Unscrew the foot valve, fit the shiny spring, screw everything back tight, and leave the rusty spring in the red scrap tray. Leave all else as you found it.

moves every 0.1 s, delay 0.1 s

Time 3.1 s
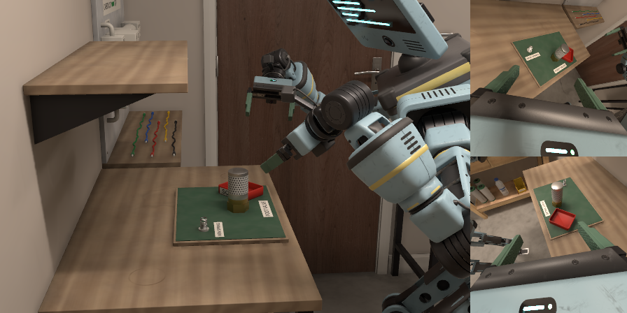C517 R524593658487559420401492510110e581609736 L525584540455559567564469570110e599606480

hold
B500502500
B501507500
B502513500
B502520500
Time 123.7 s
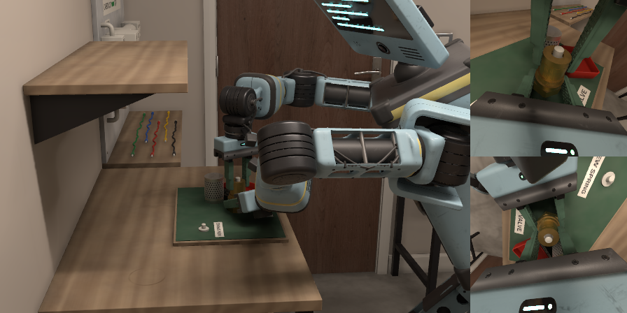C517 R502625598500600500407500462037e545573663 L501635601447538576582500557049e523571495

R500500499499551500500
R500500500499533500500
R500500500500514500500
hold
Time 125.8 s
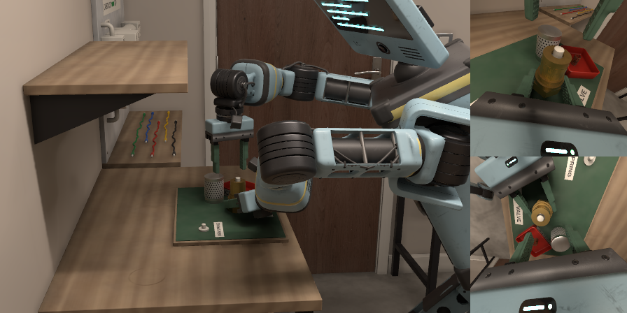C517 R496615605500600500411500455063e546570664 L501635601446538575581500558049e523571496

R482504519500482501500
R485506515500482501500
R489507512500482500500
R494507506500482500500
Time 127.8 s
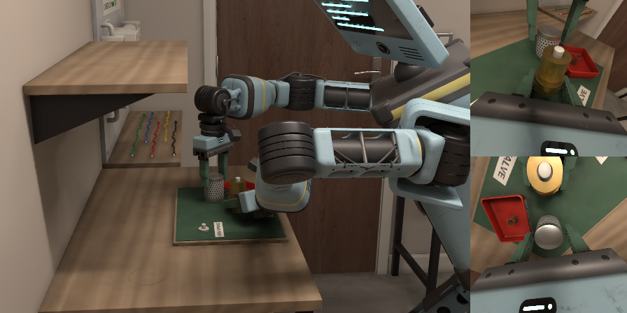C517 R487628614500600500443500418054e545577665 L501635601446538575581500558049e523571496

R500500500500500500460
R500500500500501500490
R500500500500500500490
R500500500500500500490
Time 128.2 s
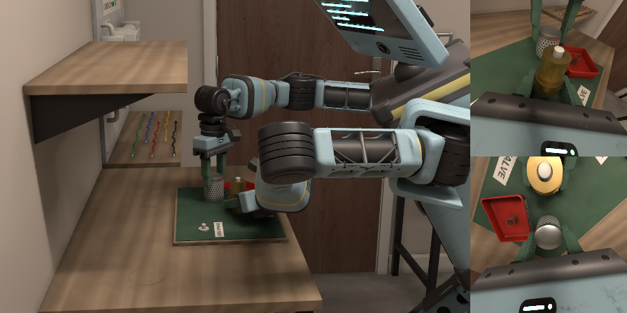C517 R487628614500600500443500418049e545577665 L501635601446538575581500558049e523571496

hold
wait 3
R500498500500492500500
R500496500500484501500
R500492500500481501500
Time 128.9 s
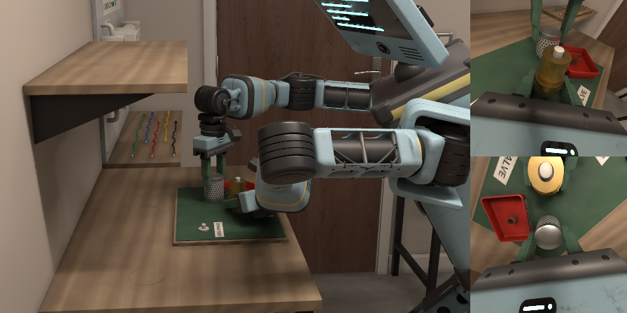C517 R487627614500600500449500414049e545576665 L501635601446538575581500558049e523571496

R501489500500481500500
R501485499500481500500
R502482498500480500500
R503479496500481500500
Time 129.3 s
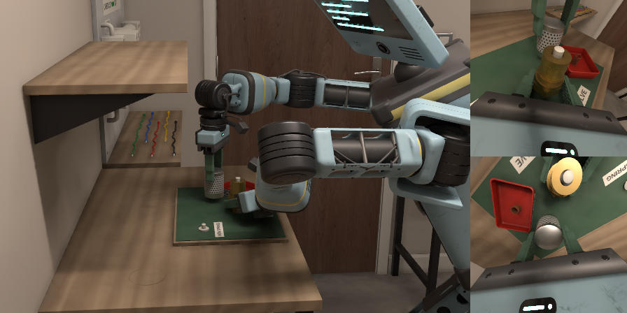C517 R487622614500600500475500403049e545574665 L501635601446538575581500558049e523571496

R505477495500481500500
R506477493500481500500
R508478492500481500500
R510481490500481500500
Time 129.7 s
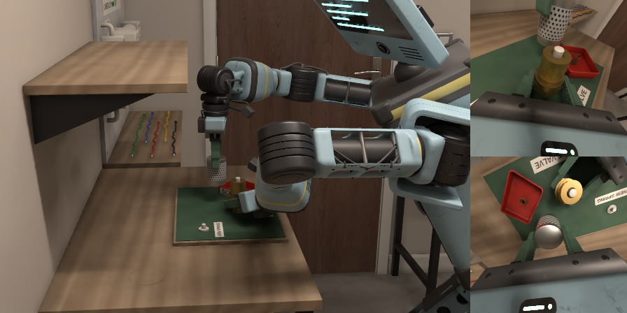C517 R489613611500600500504500400049e546569664 L501635601446538575581500558049e523571496

R512482488500481500500
R513485486500481500500
R514487485500481500500
R515490485500481500500e501492497
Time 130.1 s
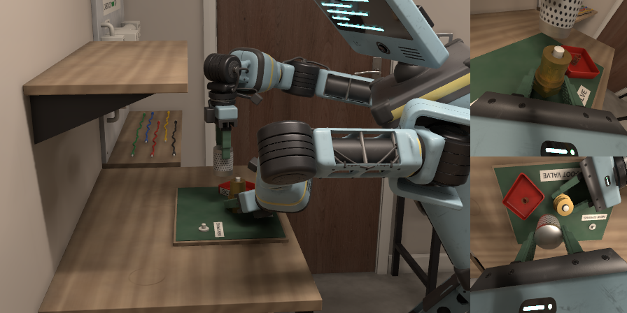C517 R494606607500600500529500404049e546566663 L501635601446538575581500558049e523571496

R515493484500481500500
R513499486500481500500
R511503488500481500500
R507508492500481500500
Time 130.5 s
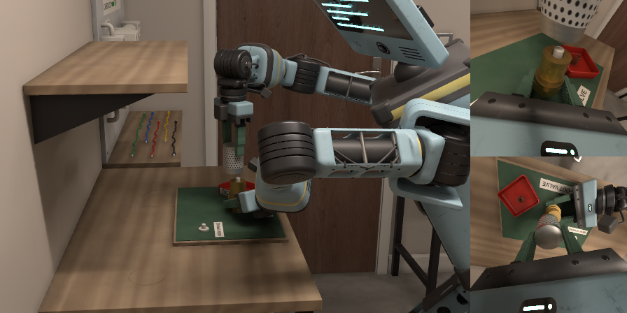C517 R501604600500600500558500418049e546565661 L501635601446538575581500558049e523571496

R504510496500483500500
R502513499500489500500
R501513500
R500513500
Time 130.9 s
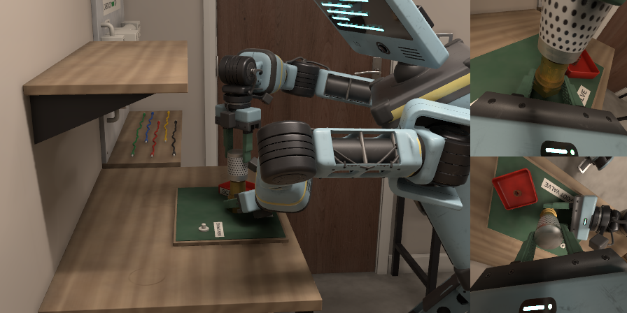C517 R502607598500600500573500432049e546567661 L501635601446538575581500558049e523571496

R500512500
R500512500
R500511500
R500508500
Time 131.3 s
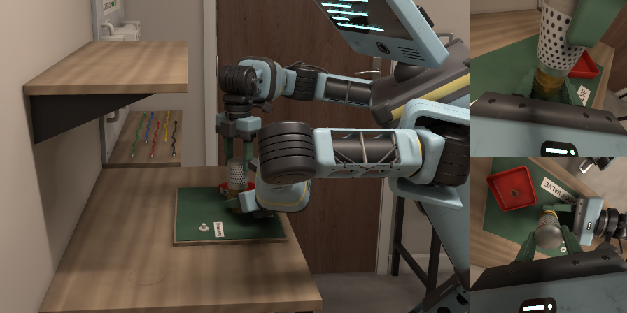C517 R502613598500600500573500432049e545570662 L501635601446538575581500558049e523571496

R500505500
hold
hold
hold
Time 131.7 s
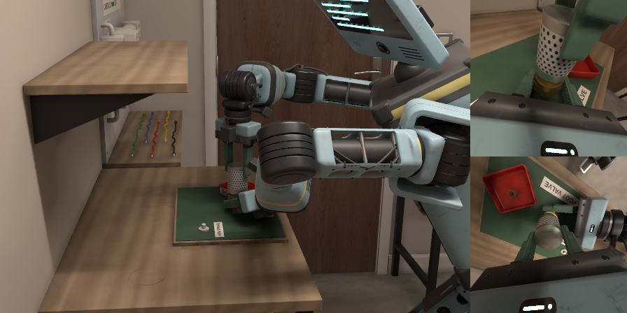C517 R502615598500600500573500432049e545571662 L501635601446538575581500558049e523571496

R500503500
R500506500
R500507500
R500506500
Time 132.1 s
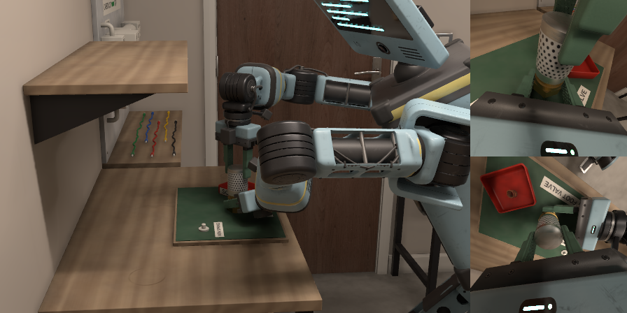C517 R502617598500600500573500432049e545572663 L501635601446538575581500558049e523571496

R500504500
hold
hold
R500502500500523500500
R500502500500546500500
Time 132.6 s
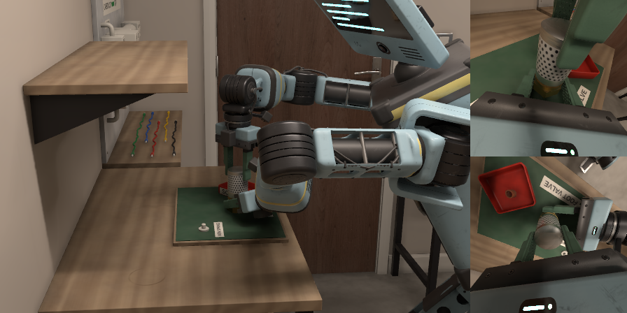C517 R502618598500600500573500432049e545573663 L501635601446538575581500558049e523572496

R500502500500556499500
R500502500500557499500
R500502500500557499500
R500502500500557499500e501496501
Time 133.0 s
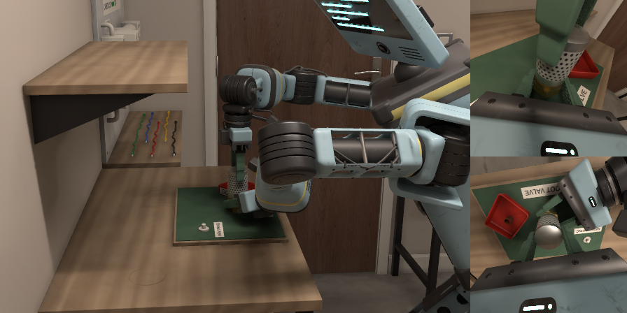C517 R502618598500600500508500400049e545572663 L501635601446538575581500558049e523571496

R500502500500557499500
R500502500500557499500
R500502500499557499500
R500502500499557500500
